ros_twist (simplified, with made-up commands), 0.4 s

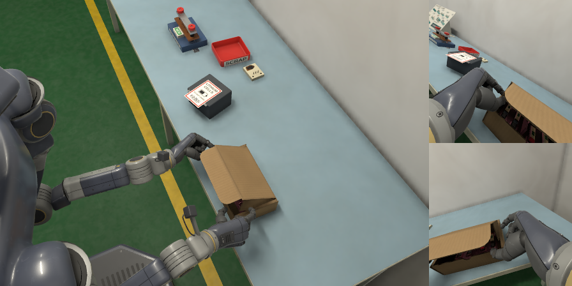R 481 -95 104, 47 64 -60, 86 -49 15, 36, tips 15 13 125, 15 85 124, 7 44 74, -10 41 64, -22 39 59. L 509 112 94, 80 -44 -41, -56 -80 -22, 0, tips 13 -36 124, 17 -52 126, 7 -45 63, -10 -43 56, -22 -42 51. Base. Camera 254 -449 1032, 24 52 -82, 91 -42 -1

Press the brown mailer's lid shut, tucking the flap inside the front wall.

right_twist: {linear: {x: 0.070, y: -0.038, z: 0.005}, angular: {x: 0.41, y: 0.56, z: 0.22}}
right_gripper: {position: 0.033}
right_thumb: {thumb_x: 0.000, thumb_y: 0.000, thumb_z: 0.000}
right_index: {index_x: -0.001, index_y: -0.003, index_z: 0.003}
right_middle: {middle_x: 0.000, middle_y: 0.000, middle_z: 0.000}
right_ring: {ring_x: 0.000, ring_y: -0.003, ring_z: 0.003}
right_little: {little_x: 0.000, little_y: 0.000, little_z: 0.003}
left_twist: {linear: {x: 0.000, y: -0.001, z: 0.000}, angular: {x: 0.00, y: 0.00, z: 0.00}}
left_gripper: {position: 0.000}
left_thumb: {thumb_x: 0.000, thumb_y: 0.000, thumb_z: 0.000}
left_index: {index_x: 0.000, index_y: 0.000, index_z: 0.000}
left_middle: {middle_x: 0.000, middle_y: 0.000, middle_z: 0.000}
left_ring: {ring_x: 0.000, ring_y: 0.000, ring_z: 0.000}
left_little: {little_x: 0.000, little_y: 0.000, little_z: 0.000}
cmd_vel: {linear: {x: 0.000, y: 0.000}, angular: {z: 0.000}}
